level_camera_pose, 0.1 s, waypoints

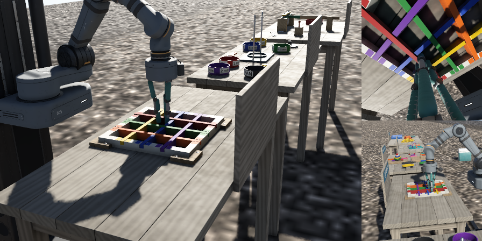R -67 467 1236, 1 100 0, -41 0 -91, 20. Base. Camera 492, -1 36 93, 100 2 0
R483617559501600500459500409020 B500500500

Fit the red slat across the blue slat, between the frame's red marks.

R483617559501600500459500409000
